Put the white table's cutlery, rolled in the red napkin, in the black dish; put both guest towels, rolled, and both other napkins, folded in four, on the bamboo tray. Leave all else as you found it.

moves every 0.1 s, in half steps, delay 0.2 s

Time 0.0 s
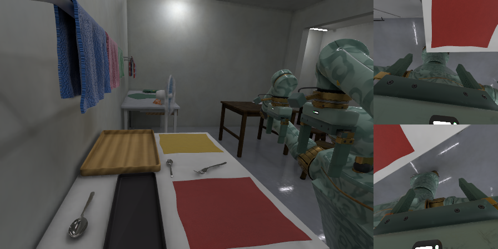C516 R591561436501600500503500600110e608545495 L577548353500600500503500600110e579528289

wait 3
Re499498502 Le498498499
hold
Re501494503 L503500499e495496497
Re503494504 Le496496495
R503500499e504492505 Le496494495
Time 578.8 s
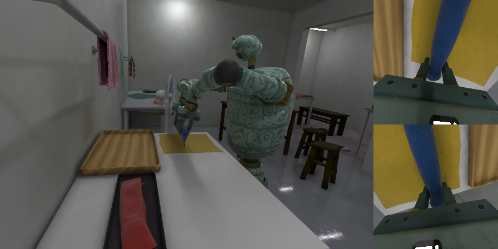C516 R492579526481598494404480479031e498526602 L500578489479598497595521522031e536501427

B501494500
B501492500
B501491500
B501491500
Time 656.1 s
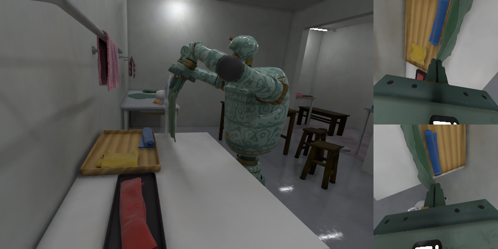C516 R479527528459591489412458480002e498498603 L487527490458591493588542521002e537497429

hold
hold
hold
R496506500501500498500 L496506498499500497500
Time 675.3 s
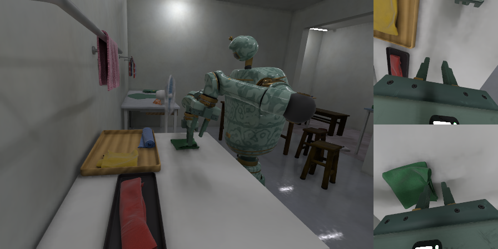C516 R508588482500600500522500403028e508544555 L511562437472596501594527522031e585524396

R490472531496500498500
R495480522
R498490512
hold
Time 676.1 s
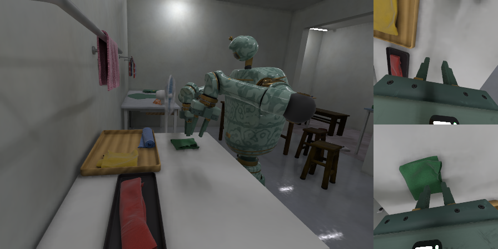C516 R505580489501600497522497403028e503541562 L511562437472596501594527522031e585524396

R495508529498500499500
R493512537496500500500
R493514542
R493514542498500499500e497524544
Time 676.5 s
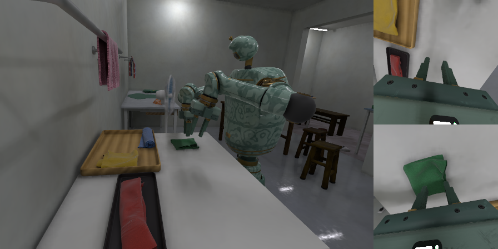C516 R504582495501600495522495403040e501544569 L511562437472596501594527521031e585524396

R492516539498500499500
R494520536498500499500
R496526532
R496530528
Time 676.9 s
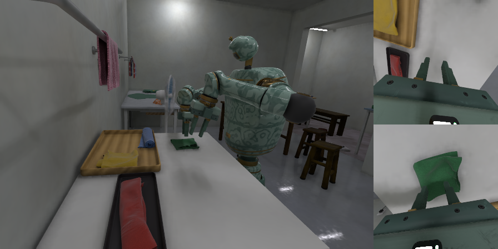C516 R502586504501600493522493403040e501549578 L511562437472596501594527522031e585524396

R496530520
R498528512
R501526507
R501522503
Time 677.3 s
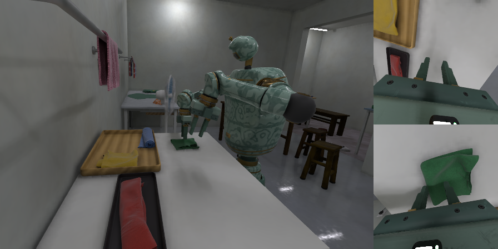C516 R501593508502600493522493403040e502554583 L511562437472596501594527522031e585524396

R502516501
R500512500
R500510500
R500508500
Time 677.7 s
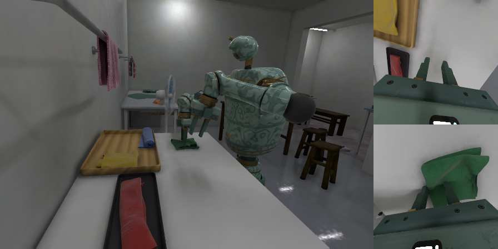C516 R501597508501600493522493403040e504557583 L511562437472596501594527522031e585524396

hold
hold
hold
hold
R502504501500500500497
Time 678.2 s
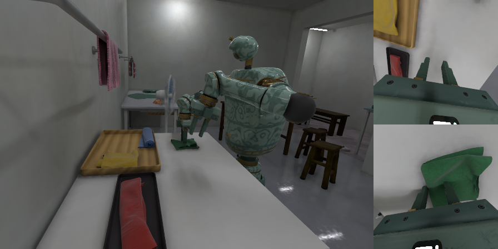C516 R501597508501600493522493403040e504557583 L511562437472596501594527521031e585524396

hold
hold
R500504500498500499497
hold
R502504501501500498497
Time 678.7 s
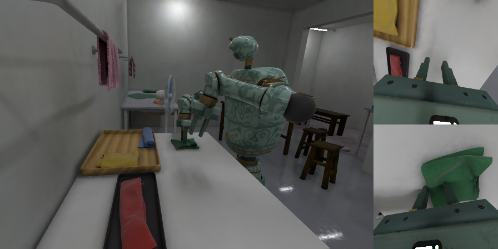C516 R501597508501600493522493403035e504557583 L511562437472596501594527521031e585524396

hold
R500504500500500500497
hold
R502504501498500499497
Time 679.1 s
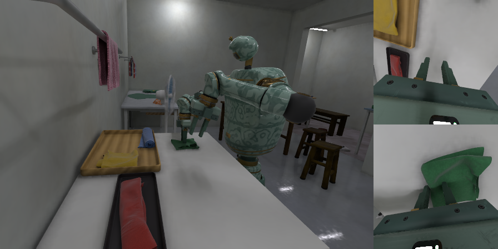C516 R501597508501600494522493403029e504557583 L511562437472596501594527522031e585524396

hold
R500504500500500500497
hold
R502502501501500498497
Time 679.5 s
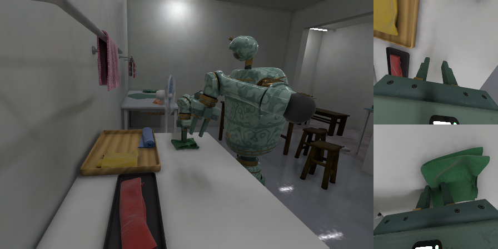C516 R501597508501600493522493403023e504557584 L511562437472596501594527522031e585524396

hold
R500504500500500500497
hold
R502504501500500500497
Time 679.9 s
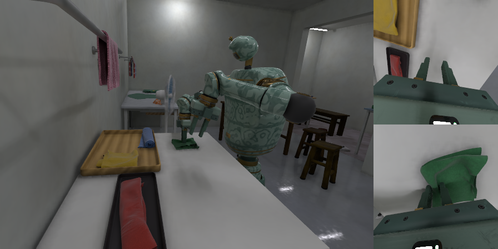C516 R501597508502600493522493403018e504557583 L511562437472596501594527522031e585524396

hold
R499502502500500500497
hold
R500504500500500500497
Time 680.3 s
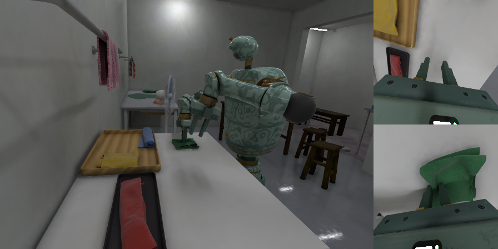C516 R501597508501600493522493403015e504557584 L511562437472596501594527522031e585524396

hold
R502504501503500499497
hold
R501502503500500500497
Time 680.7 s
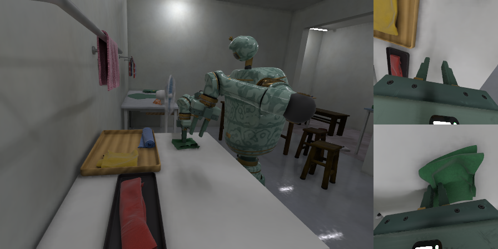C516 R501597508502600493522493403011e504557583 L511562437472596501594527522031e585524396

hold
hold
hold
hold
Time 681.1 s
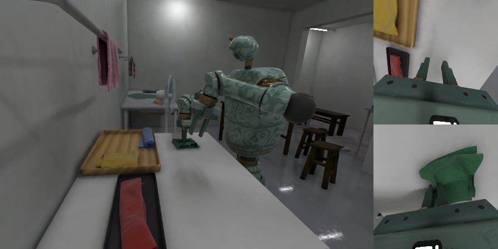C516 R501597508502600493522493403009e504557584 L511562437472596501594527522031e585524396

R500490500503500499500e498496492
R499474497504500500500
R498456492505502503500
R496442491507504504500
R495436493505508503500
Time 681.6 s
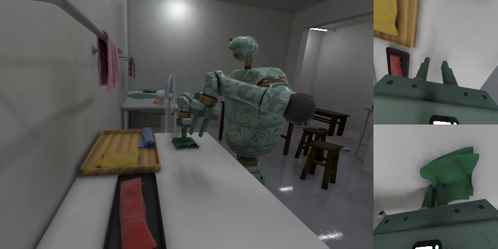C516 R501592508501600495522495403008e502553581 L511562437472596501594527522031e585524396

R492436493504512505500
R488444498502516505500
R480450498499520506500
R471458503498524508500
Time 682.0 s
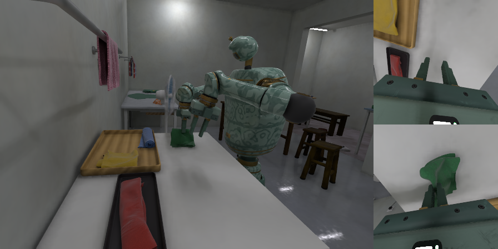C516 R499579506497600499513499401008e498540578 L511562437472596501594527522031e585524396

R466466504495528509500
R465470506494532511500e495480509
R465470506494532511500
R460470506494532511500
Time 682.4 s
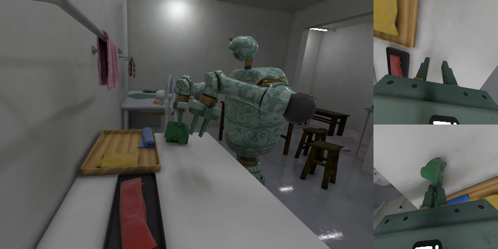C516 R492571507490599497492496400008e496533579 L511562437472596501594527521031e585524396

R459476505492532510500
R458482507491530509497
R453486506490530510500
R451490505489530512500
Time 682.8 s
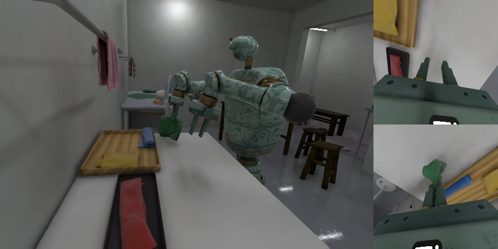C516 R483566508482598495469490405004e495529582 L511562437472596501594527522031e585524396

R450494504487530511500
R450496504487530511500
R449496506487530511507
R447496505486530513500e502514505
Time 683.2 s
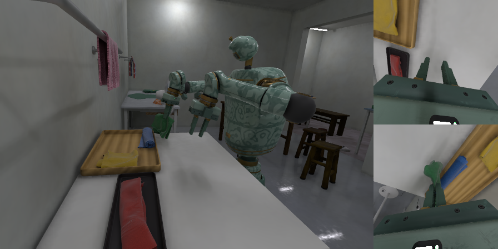C516 R472565509473596491450478416004e495529584 L511562437472596501594527522031e585524396

R450494504486528513507e501514503
R450494504489528512500e502508501
R449496506489530512500
R448496504486528513500
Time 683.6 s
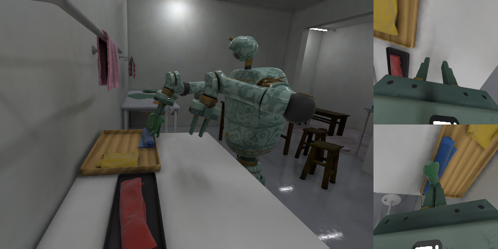C516 R460564509463592489435466432005e495531584 L511562437472596501594527522031e585524396

R446498503486524513500
R444500499486522513500
R441502495487518516500
R438504493486514517500
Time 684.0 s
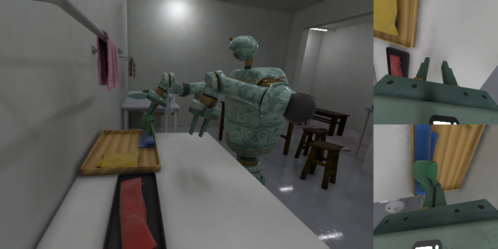C516 R448564510453588488427454449005e495533583 L511562437472596501594527522031e585524396

R436506492486512517500
R435506490486512517500
R436504488486512517500
R437504491484512516500
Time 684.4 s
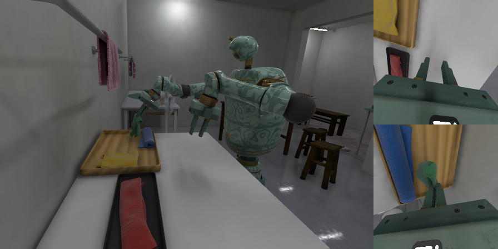C516 R434565508442580485428441463005e496535580 L511562437472596501594527521031e585524396

R437506491484512516500
R436506492486512517500
R440506490486512517500
R450502491488510514500
